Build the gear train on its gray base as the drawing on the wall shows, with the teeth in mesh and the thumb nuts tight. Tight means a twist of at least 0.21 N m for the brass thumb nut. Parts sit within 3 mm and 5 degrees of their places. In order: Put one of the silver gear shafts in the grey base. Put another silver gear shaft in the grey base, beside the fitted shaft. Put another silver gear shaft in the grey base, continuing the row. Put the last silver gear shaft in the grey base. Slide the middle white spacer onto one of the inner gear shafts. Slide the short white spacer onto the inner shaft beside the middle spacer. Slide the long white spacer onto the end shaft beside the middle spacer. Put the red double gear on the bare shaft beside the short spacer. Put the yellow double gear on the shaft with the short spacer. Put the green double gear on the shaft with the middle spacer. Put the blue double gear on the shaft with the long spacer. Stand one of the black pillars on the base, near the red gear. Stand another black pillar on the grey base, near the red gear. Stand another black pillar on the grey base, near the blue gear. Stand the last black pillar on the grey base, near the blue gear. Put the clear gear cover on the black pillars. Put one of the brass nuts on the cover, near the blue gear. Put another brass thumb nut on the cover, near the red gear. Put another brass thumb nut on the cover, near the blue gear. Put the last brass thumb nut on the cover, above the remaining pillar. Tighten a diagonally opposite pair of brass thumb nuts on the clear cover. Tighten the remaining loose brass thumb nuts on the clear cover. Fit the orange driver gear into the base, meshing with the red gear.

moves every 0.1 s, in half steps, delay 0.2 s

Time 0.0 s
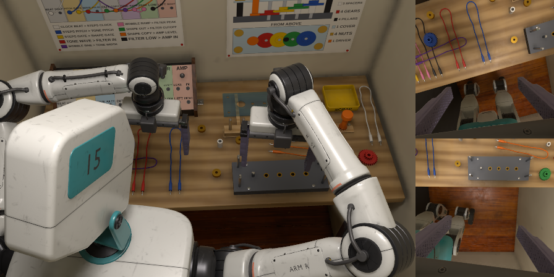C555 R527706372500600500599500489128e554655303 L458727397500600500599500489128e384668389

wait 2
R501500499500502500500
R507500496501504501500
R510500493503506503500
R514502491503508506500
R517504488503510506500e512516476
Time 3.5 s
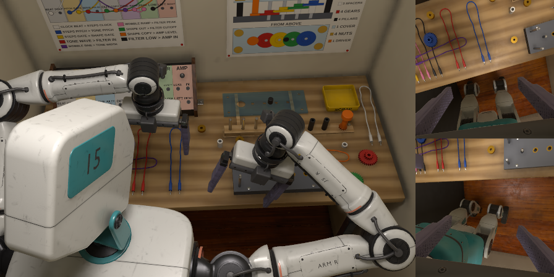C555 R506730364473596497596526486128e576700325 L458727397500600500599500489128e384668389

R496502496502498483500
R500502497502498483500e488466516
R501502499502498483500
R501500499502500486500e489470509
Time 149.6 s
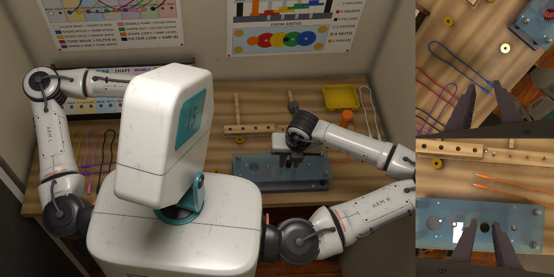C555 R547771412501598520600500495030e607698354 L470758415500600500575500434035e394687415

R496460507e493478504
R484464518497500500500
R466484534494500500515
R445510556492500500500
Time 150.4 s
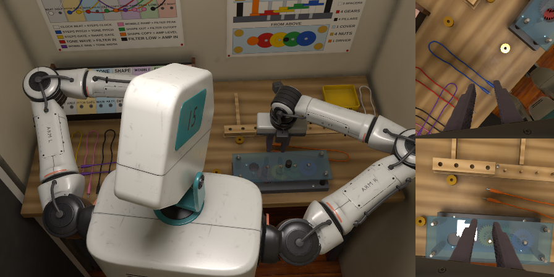C555 R534767425501599512600499495043e592691377 L470758415500600500575500434035e394687415

R433536569490500502500e417520573
R438538563490500502500e421526561
R453534547494500500500
R474530528499500501500
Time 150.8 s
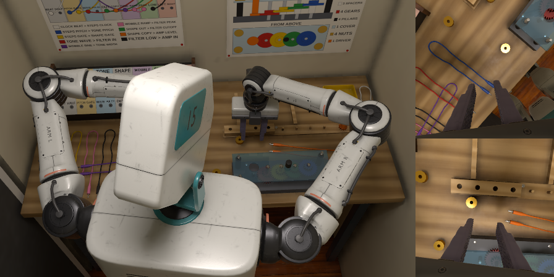C555 R519775441501600502600499495045e573695394 L469758415500600500575500434035e394687415

R491522513
hold
R500502500500500500500
hold
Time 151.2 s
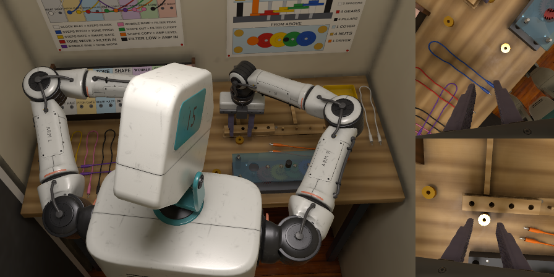C555 R513781446500600499600500495045e568698397 L470758415500600500575500434035e394687415

hold
R500512500
R500526500
R500538500
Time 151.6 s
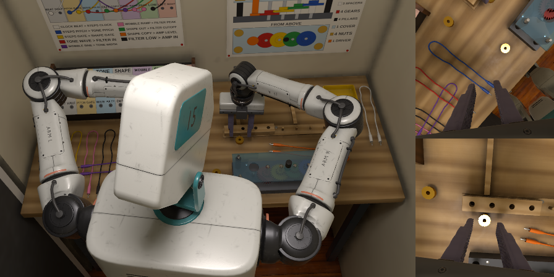C555 R513781446500600499600500495045e568699398 L470758415500600500575500434035e394687415

R499542501
R499534501
R500520500
R500510500
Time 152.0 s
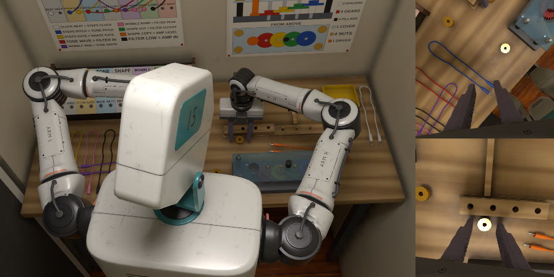C555 R513789446500600499600500495045e567703399 L470758415500600500575500434035e394687415

hold
R500500500
R499500499500500500460
R500500500500500500460
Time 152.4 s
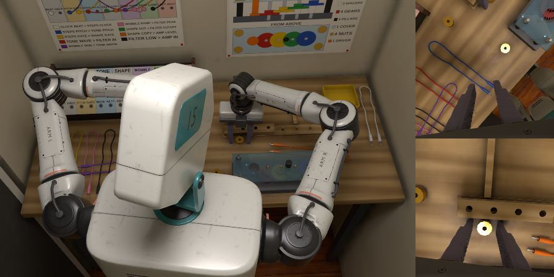C555 R513791446500600499600500495045e567704399 L470758415500600500575500434035e394687415

R500500500500500500460
hold
R500500500500500500472
hold
hold
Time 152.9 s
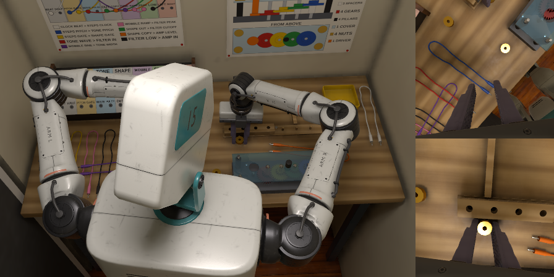C555 R513791446500600499600500495026e567704399 L470758415500600500575500434035e394687415

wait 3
R501480499
R507458496
R522446491
R543442483
R566446474
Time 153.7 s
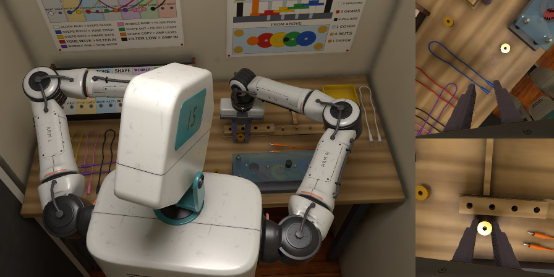C555 R515784445500600500600500495026e570700397 L469758415500600500575500434035e394687415

R582452465e568472448
R592462460e572476438
R596470459
R599474459499500499500
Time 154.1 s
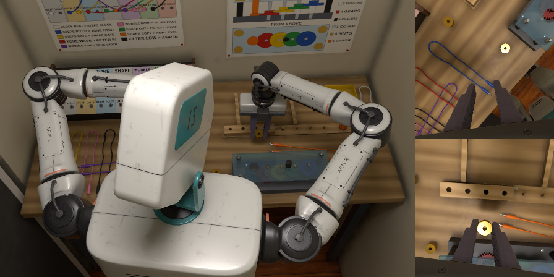C555 R533773438500600500600500495026e585694385 L470758415500600500575500434035e394687415

R599476461
R598476460
R598478460
R594484462e539506429
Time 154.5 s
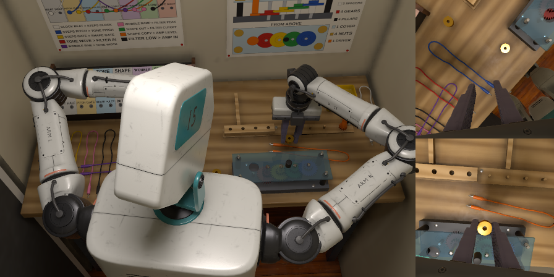C555 R555767429500600500600500495026e599695368 L470758415500600500575500434035e394687415

R582492465
R554506477
R527516489
R508512497
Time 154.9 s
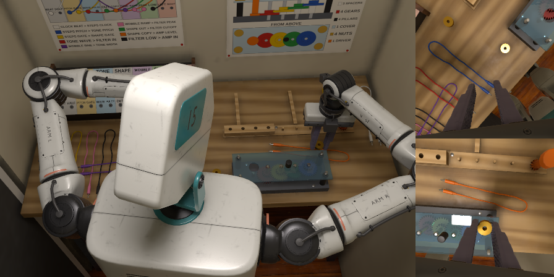C555 R572766421500600500600500495026e606697354 L470758415500600500575500434035e394687415

R503504500
hold
R500500500
hold
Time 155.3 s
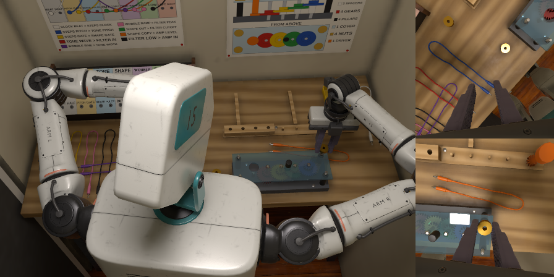C555 R573767421500600499600500495026e607698354 L470758415500600500575500434035e394687415

R499506501
R499514501
R500518500
R499516499
hold
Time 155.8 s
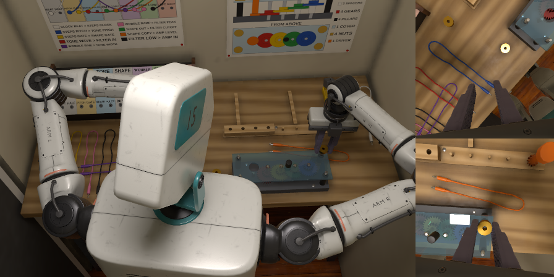C555 R573769421500600499600500495026e607699354 L470758415500600500575500434035e394687415

R500502500
hold
hold
R500500500500500500510
hold
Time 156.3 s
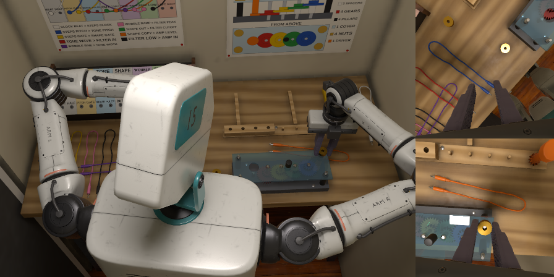C555 R573771421500600499600500495026e607699354 L470758415500600500575500434035e394687415

hold
hold
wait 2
R500490500 L493500493
R500474500 L478500482
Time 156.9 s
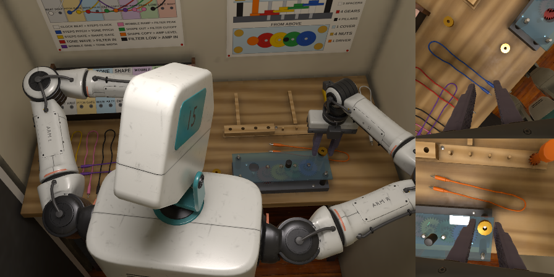C555 R573771421500600499600500495036e607699354 L470758415500600500575500434035e394687415

R489462503 L456500467
R468458505 L436500451
R441464510500500500509 L427500443
R417478513e472470548 L430500446
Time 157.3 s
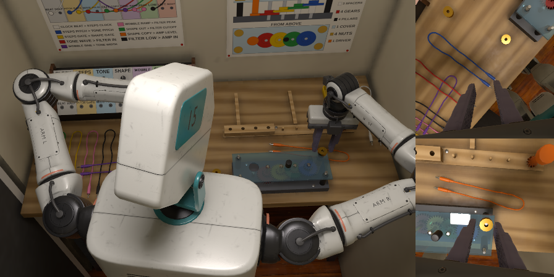C555 R570764421500600500600500495036e606697356 L460758408500600501575500434035e385687412

R403488510 L445500457
R400492507 L462500470
R400494505 L480500484
R398494500
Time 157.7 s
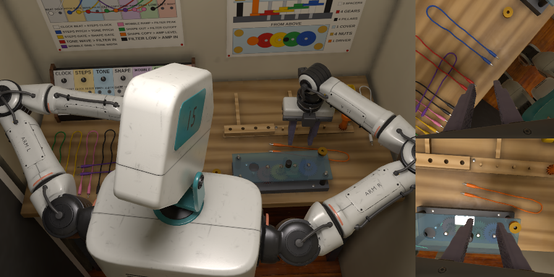C555 R549760424501600500600499495045e599691368 L448758399501600501575500434035e373688405

R397494496e451476553
R398496492e445474550
R399500488e445480547
R402506485e441488546
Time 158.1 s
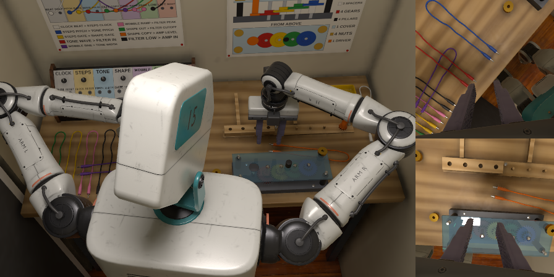C555 R527759423501600499600499495045e587686380 L447758398500600500575500434035e372689405

R406516480e439494544
R413526479e443500540
R424536481e447506536
R437546482
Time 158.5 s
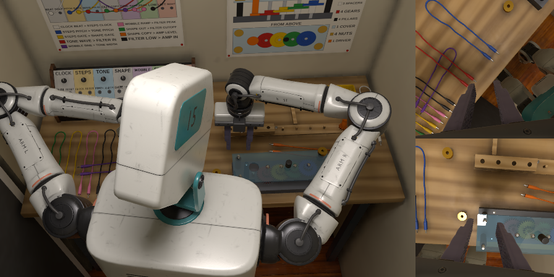C555 R505762419501600500600499495045e573684390 L447758398500600500575500434035e372688405

R451556485
R467566488
R481560494
R491542497
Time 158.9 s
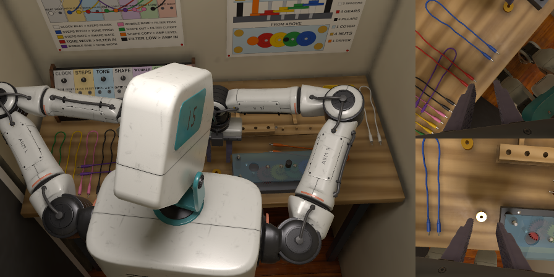C555 R494775416501600499600499495045e564689397 L447758398500600500575500434035e372689405

R497522500
hold
hold
hold
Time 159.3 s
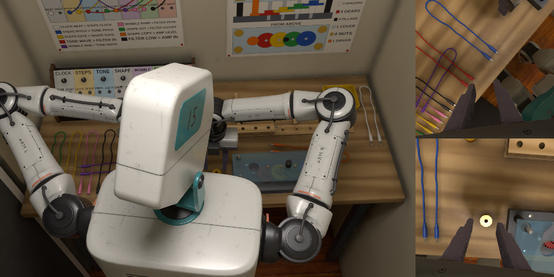C555 R493781415500600500600500495045e563692399 L447758398500600500575500434035e372689405

R503512500
R506526500
R504538498
R501542499e495516506
R501534501
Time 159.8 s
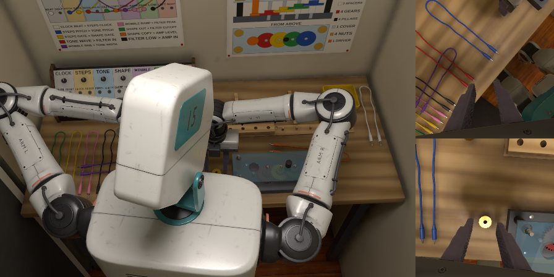C555 R494785415500600500600500495045e563695399 L447758398500600500575500434035e372689405

R500522500
hold
R500502500
hold
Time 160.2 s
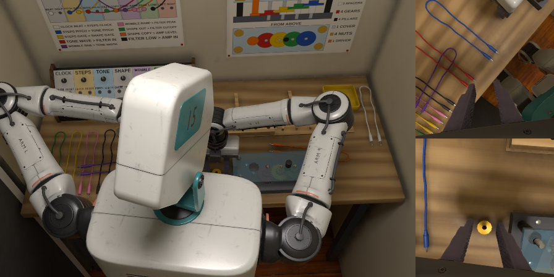C555 R494791415500600499600500495045e562697400 L447758398500600500575500434035e372689405

R500500500500500500460
R500500500500500500460
R500500500500500500460
hold
R500500500500500500460
R500500500500500500473
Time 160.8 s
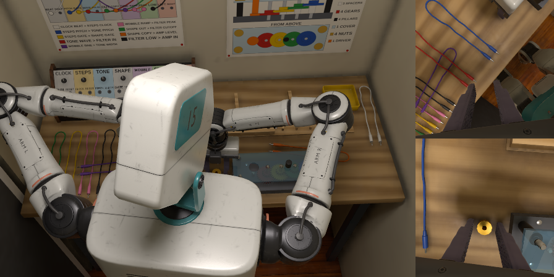C555 R494791415500600500600500495027e562697400 L447758398500600500575500434035e372689405

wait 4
R500478500
R501456499
R507436496
R511424491
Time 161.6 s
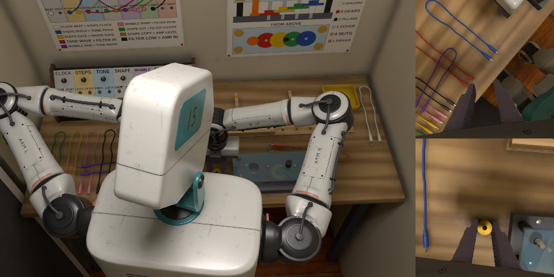C555 R494788415500600500600500495026e563694399 L447758398500600500575500434035e372689405

R518428487
R525440479
R533454473e534472472
R541464468e541478468
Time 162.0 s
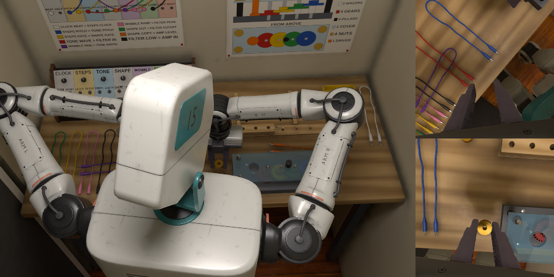C555 R497772413500600500600500495026e569687394 L447758398500600500575500434035e372689405

R551476460e550486462
R554488457e552494459
R540504469
R521514484
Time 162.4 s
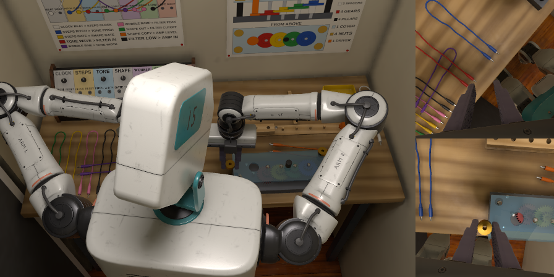C555 R507765405500600500600500495026e580684385 L447758398500600500575500434035e372689405

hold
R501504499
hold
hold
